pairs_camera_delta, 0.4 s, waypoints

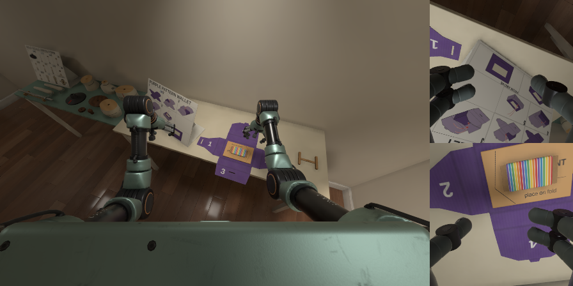R 221 -22 806, 0 54 84, -90 -37 24, 59, tips 0 -41 141, 12 35 135, -12 35 136. L -254 -50 701, 0 31 95, -100 1 0, 59, tips 0 41 140, 12 -35 136, -12 -35 136. Base. Head 0 57. Camera 818, 0 -54 -84

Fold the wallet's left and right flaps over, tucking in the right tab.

R: position x=+20 y=-12 z=-14 rotation rx=-0.1 ry=-13.9 rz=-21.3 grip=-5 thumb thumb_x=+0 thumb_y=+4 thumb_z=-3 index index_x=+0 index_y=-1 index_z=-1 middle middle_x=+0 middle_y=-1 middle_z=-1 | L: position x=+0 y=+0 z=+0 grip=-6 thumb thumb_x=+0 thumb_y=-3 thumb_z=-3 index index_x=+0 index_y=+2 index_z=-1 middle middle_x=+0 middle_y=+2 middle_z=-1 | base forward=+0 left=+0 turn_left=+0.0
